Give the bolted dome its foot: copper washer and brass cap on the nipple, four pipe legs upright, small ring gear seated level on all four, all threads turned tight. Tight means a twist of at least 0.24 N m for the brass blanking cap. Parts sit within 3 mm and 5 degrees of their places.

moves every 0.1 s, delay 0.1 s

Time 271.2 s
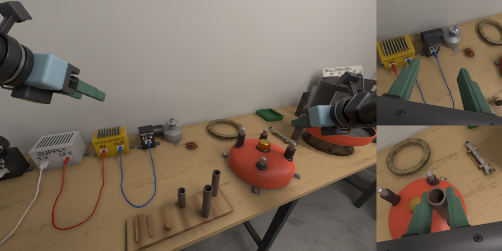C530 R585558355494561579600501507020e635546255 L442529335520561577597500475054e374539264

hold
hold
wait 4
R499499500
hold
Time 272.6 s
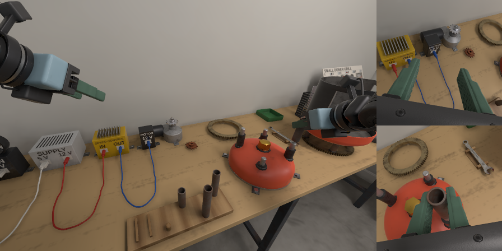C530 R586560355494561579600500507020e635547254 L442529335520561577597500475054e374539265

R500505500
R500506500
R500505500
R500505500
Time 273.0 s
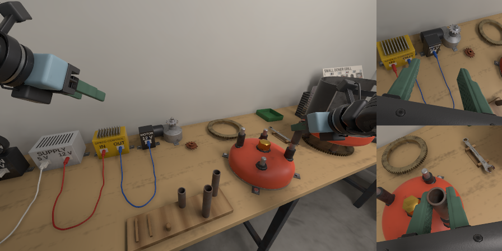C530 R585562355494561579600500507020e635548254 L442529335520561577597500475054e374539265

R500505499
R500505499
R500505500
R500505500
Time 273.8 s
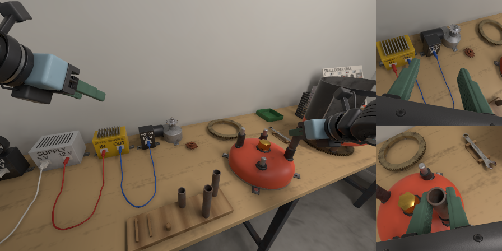C530 R585567355494561579600500507020e636550253 L442529335520561577597500475054e374539265

R500504500
hold
hold
R500501500500500500517
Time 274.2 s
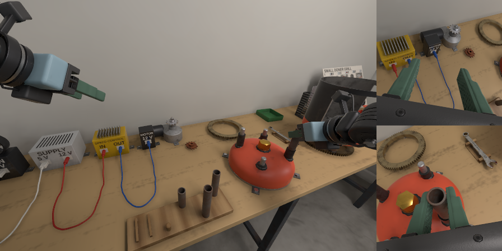C530 R585568355494561579600500507020e636550253 L442529335520561577597500475054e374539265

hold
hold
hold
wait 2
R500491495
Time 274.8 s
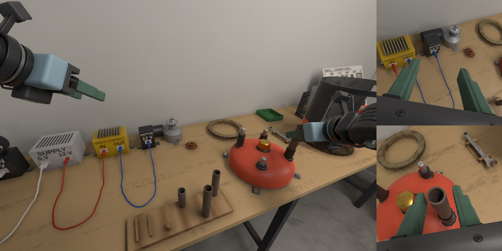C530 R585569355494561579600500507037e636550253 L442529335520561577597500475054e374539265

R499482489500500500507
R496474483499500500500
R489472478497500501500
R477475473494501502500e497487506
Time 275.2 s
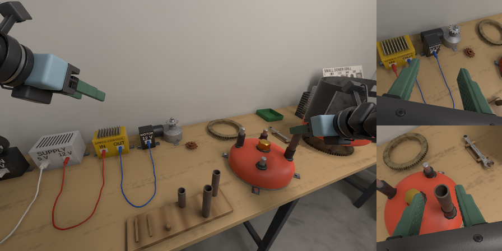C530 R584560349494562578600501507044e637548251 L442529335520561577597500475054e374539265

R467480470492502502500e492485514
R462484469491502502500e488484519
R460487469490501503500
R458489470490502503500
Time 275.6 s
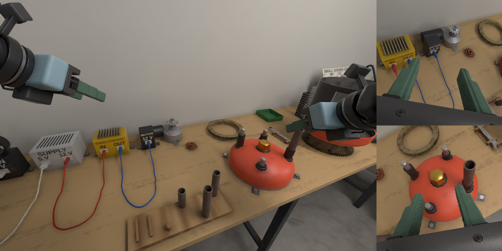C530 R570552336494571570600504504044e634542256 L442530335520561577597500475054e374539265

R457490472491502502500
R455492474492502501500
R454495476493503501500e469483530
R452498480495504501500e464481530
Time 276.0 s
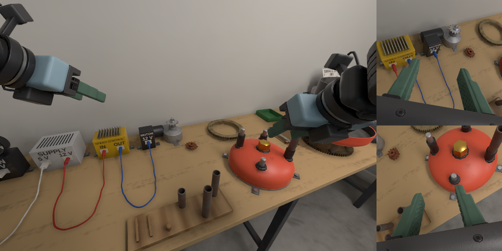C530 R551548323494579561600507500044e624536269 L442530335520561577597500475054e374539264

R451501483496504501500e462477526
R450504487498504500500e458476524
R451508491499505500500e457475520
R452514493501504500500e455478517
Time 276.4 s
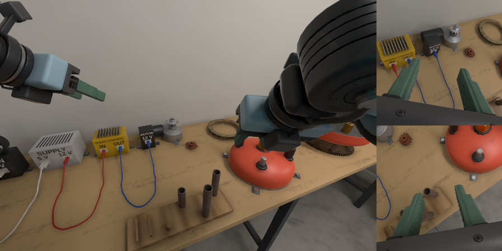C530 R529549316498582558599507493044e607526280 L442529335520561577597500475054e374539265

R455521495504504499500e455491518
R459528496506504498500e454500518
R463533497508503498500e455498513
R467537498509503497500e455495509
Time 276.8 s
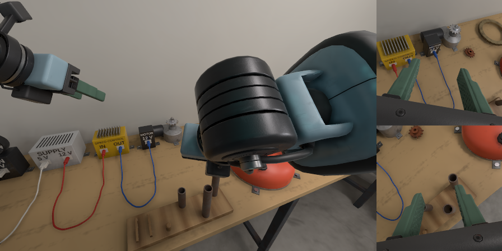C530 R510559314504578563599505486044e586521288 L442529335520561577597500475054e374539265

R472540498510503496500
R475541499510503496500e455512509
R479539499509502496500e455504503
R486530500508501496500e465501500
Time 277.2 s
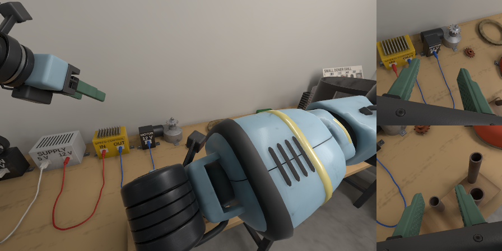C530 R498577313512567573598502482044e566522292 L442529335520561577597500475054e374539264

R492520500506501497500e476504500
R496510500e490505501
hold
R500501499
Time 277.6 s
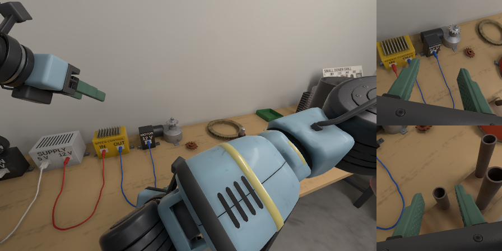C530 R495584313515561578598500481044e555524292 L442529335520561577597500475054e374539265

R500500499
hold
hold
R501509505500502500500
R502518509500503500500
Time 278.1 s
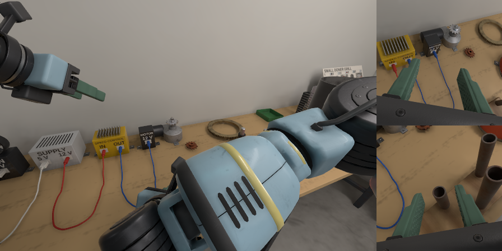C530 R495585313515561578598500481044e555524292 L442529335520561577597500475054e374539265

R502521511500503500500
R502519510500503501500
R502516509
R502511507
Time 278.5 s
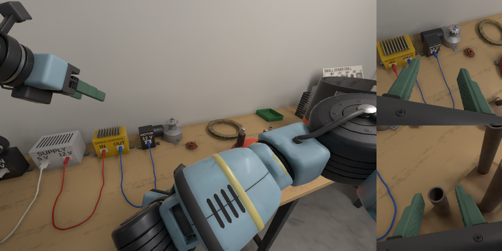C530 R496594318519561577597500476044e554530293 L442529335520561577597500475054e374539265

hold
R500501501
hold
R500500500500500500460
R500500500500500500460
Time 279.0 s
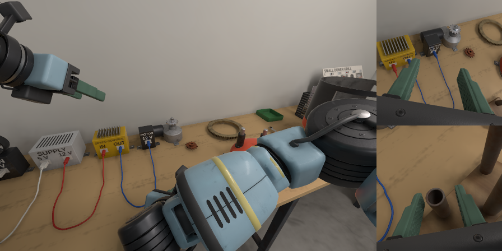C530 R496596319519561577597500476044e554531294 L442529335520561577597500475054e374539265

R500500500500500500460
R500500500500500500471
hold
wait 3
R500492500
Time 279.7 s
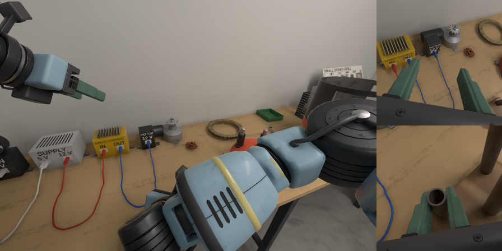C530 R496596319519561577597500476020e554531294 L442529335520561577597500475054e374539265

R500482500
R500474500e503482496
R503470503
R514469514
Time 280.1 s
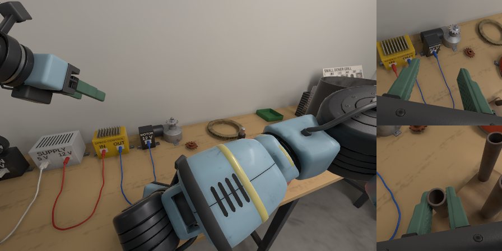C530 R496587319519561577597500476020e555527293 L442529335520561577597500475054e374539265

R525473525
R531478532
R533483534501500499500
R534485534e535493493
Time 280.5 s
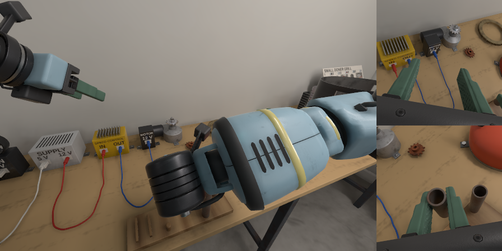C530 R507576331519562577597500476020e568521291 L442529335520561577597500475054e374539264

R535485534e532494492
R535485533e531495491
R535485533e528497491
R535485532e526499491
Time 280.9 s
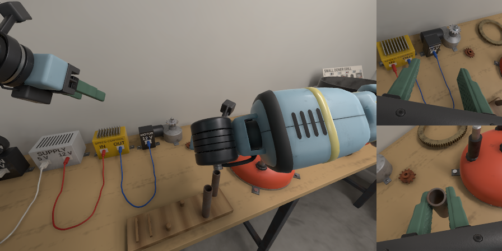C530 R522570346519561577597500476020e583518288 L442529335520561577597500475054e374539264

R535483532501501500500e524499491
R534481532e519499492
R533480531e516498492
R533482530
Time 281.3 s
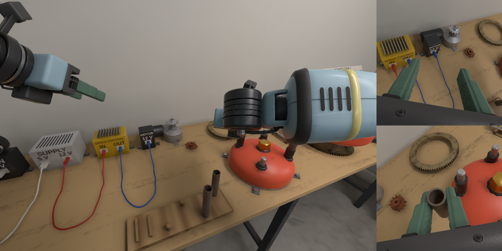C530 R535563359520561577597500475020e593518284 L442529335520561577597500475054e374539265

R531487528500501500500
R522497520
R512506511
R505506505
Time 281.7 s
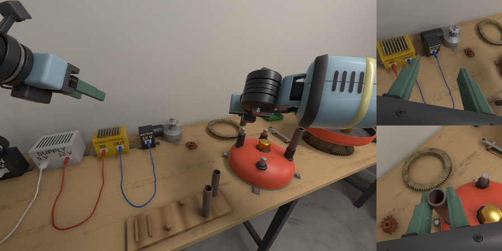C530 R548558371520561577597500474020e598518282 L442529335520561577597500475054e374539265

hold
hold
hold
R500501500
R500503500
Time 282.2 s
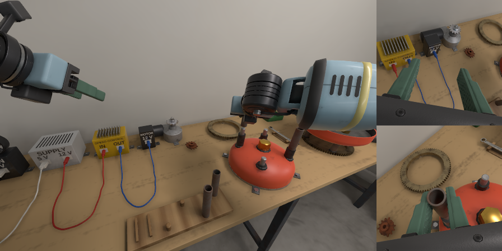C530 R549559372520561577597500474020e599519283 L442529335520561577597500475054e374539265

R500504500
R500505500
R500505499
R500505499
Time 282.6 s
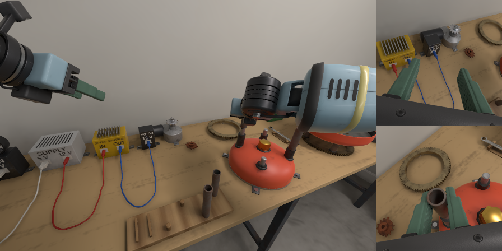C530 R549561372520561577597500474020e599520283 L442529335520561577597500475054e374539265

R501505500
R501506500
R500507500
R500505500
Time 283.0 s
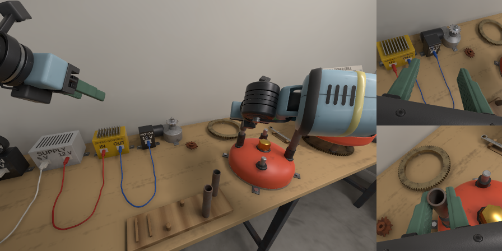C530 R549564372520560577597500474020e599521283 L442529335520561577597500475054e374539265

R499504499
R500505499
R500506499
R500506499
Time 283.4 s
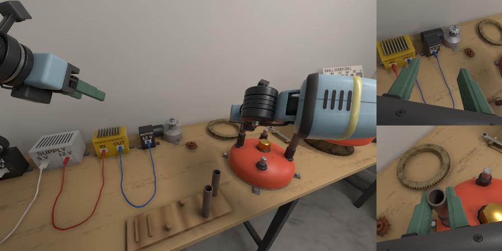C530 R549566372520560577597500474020e599523283 L442529335520561577597500475054e374539264

R500505499
R500505499
R500504499
hold
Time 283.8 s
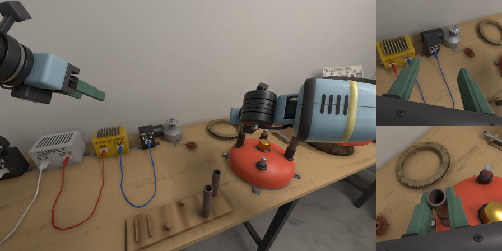C530 R549568372520560577597500474020e599524284 L442529335520561577597500475054e374539265

hold
R500501499499500500517
Re498496500
hold
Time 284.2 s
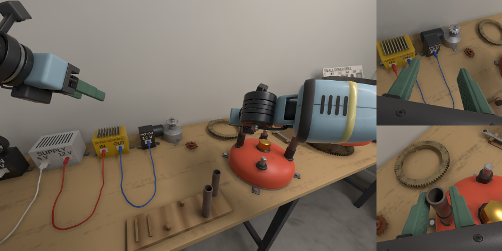C530 R549569371520561577597500474035e599524284 L442529335520561577597500475054e374539265

hold
hold
hold
R499491496
R497483490500500500507
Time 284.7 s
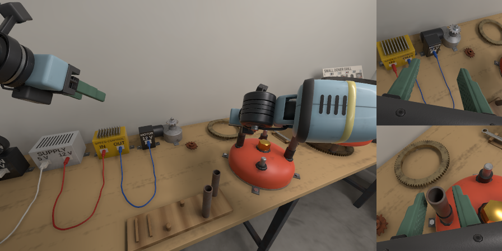C530 R549569372520561577597500474037e599523284 L442529335520561577597500475054e374539265

R494477483500499500500
R491477477
R484487468500499500500
R479499461500498500500e501490495
